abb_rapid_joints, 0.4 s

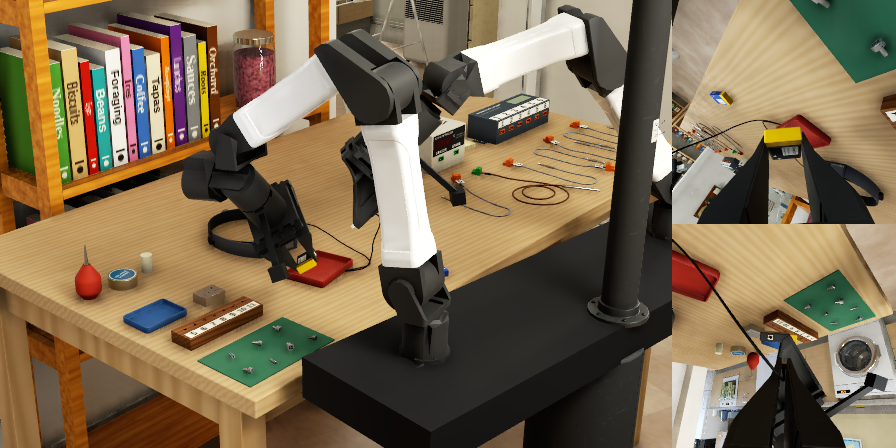R joints 68 36 69 33 99 16, 282 213 160, 39 56 -73, -77 64 8, 5. L joints -18 11 117 58 47 -50, 327 289 100, 14 -67 -73, 55 67 -51, 29. Camera -858 1288 830, 68 -61 -40, -67 -74 0
T_ROB_R: MoveAbsJ [68.0,35.7,69.4,32.6,98.8,15.9], vmax, fine, tool0;
T_ROB_R: g_MoveTo 4.8;
T_ROB_L: MoveAbsJ [-17.6,10.7,116.8,57.9,47.3,-49.9], vmax, fine, tool0;
T_ROB_L: g_MoveTo 28.9;

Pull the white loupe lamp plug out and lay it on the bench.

T_ROB_R: MoveAbsJ [68.0,37.0,66.2,33.5,100.6,18.1], vmax, fine, tool0;
T_ROB_R: g_MoveTo 0.0;
T_ROB_L: MoveAbsJ [-12.8,15.5,110.4,56.8,48.6,-52.7], vmax, fine, tool0;
T_ROB_L: g_MoveTo 23.9;
